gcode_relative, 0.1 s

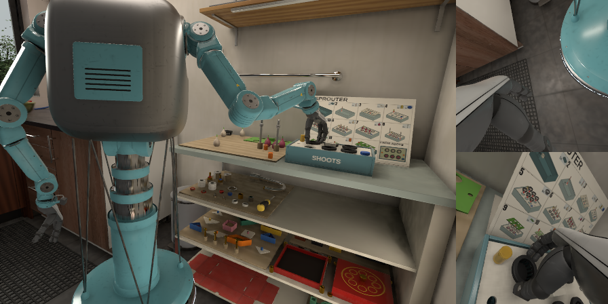R 110 -719 840, -1 0 -100, 38 -92 0, 52, tips 15 10 124, 24 78 125, 7 77 126. L 28 340 444, -54 17 -83, -84 -1 54, 96, tips 15 12 123, 21 -106 124, 4 -106 125. Base. Camera -840 -263 1007, 97 -9 -23, -9 -100 4

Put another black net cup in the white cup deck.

T1 G91 G1 X0.0 Y0.0 Z0.0 A0.0 B0.0 C0.0 S57.0
T1 M100 (thumb) 0.0 1.4 0.0
T1 M100 (index) 0.0 1.0 0.0
